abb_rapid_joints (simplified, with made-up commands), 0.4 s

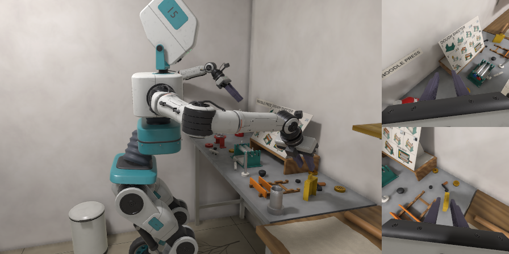R joints 83 78 -90 96 -77 44 -22, 565 -373 144, 56 37 -74, 55 -84 0, 32. L joints 105 80 -89 111 -81 59 0, 533 313 293, 60 -37 -71, -52 -85 0, 40. Torso joints 257. Base. Camera 0 -1262 536, 15 96 -24, 99 -15 -1
T_ROB_R: MoveAbsJ [83.2,78.4,-90.0,96.3,-77.4,43.6,-22.1], v10, fine, tool0;
T_ROB_R: g_MoveTo 32.1;
T_ROB_L: MoveAbsJ [105.2,80.3,-88.8,110.6,-81.4,59.1,-0.4], v10, fine, tool0;
T_ROB_L: g_MoveTo 40.0;
Set_torso [257.3];
Set_base [0.0,0.0,0.0];

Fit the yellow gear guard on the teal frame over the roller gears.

T_ROB_R: MoveAbsJ [82.8,77.7,-90.2,95.6,-77.8,43.1,-21.8], v20, fine, tool0;
T_ROB_L: MoveAbsJ [105.1,80.3,-88.8,110.5,-81.4,59.1,-0.4], v10, fine, tool0;
